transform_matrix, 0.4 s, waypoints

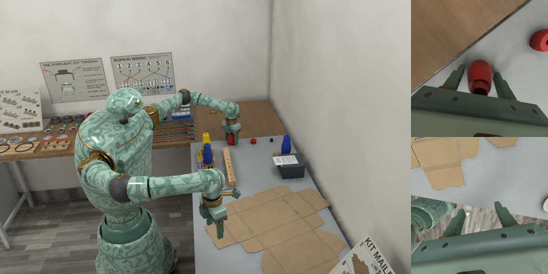R 639 -319 181, 1 0 -100, 73 -68 0, 66. L 465 541 21, -1 0 -100, 89 -45 -1, 65. Base. Camera 941 -1133 1045, -31 81 -49, 94 32 -6
right matrix: 0.682 0.731 0.008 0.639 0.731 -0.682 0.005 -0.319 0.009 0.003 -1.000 0.181; gripper: 0.066
left matrix: 0.449 0.893 -0.010 0.465 0.893 -0.449 -0.003 0.541 -0.007 -0.008 -1.000 0.021; gripper: 0.065
base: 0.000 0.000 0.000

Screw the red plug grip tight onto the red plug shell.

right matrix: 0.682 0.731 0.008 0.639 0.731 -0.682 0.005 -0.320 0.009 0.002 -1.000 0.181
left matrix: 0.450 0.893 -0.008 0.465 0.893 -0.450 -0.002 0.541 -0.006 -0.006 -1.000 0.017
